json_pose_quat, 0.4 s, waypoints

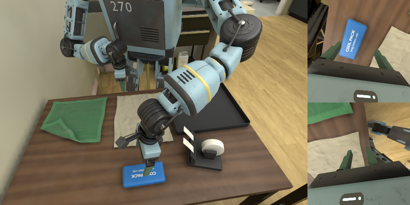R 205 -47 77, -1 -1 -100, -92 -40 1, 40. L 555 185 91, 10 -18 -98, -84 -54 1, 100. Base. Camera 802 310 623, -68 -22 -70, -29 96 -2
{"right": {"position": [0.205, -0.047, 0.077], "rotation": [0.004, 0.836, -0.548, 0.000], "gripper": 0.040}, "left": {"position": [0.555, 0.185, 0.091], "rotation": [0.056, 0.874, -0.475, 0.090], "gripper": 0.100}, "base": [0.000, 0.000, 0.000]}

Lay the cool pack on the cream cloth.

{"right": {"position": [0.204, -0.046, 0.076], "rotation": [0.004, 0.837, -0.547, 0.000]}, "left": {"position": [0.571, 0.216, 0.083], "rotation": [0.062, 0.833, -0.540, 0.104]}}
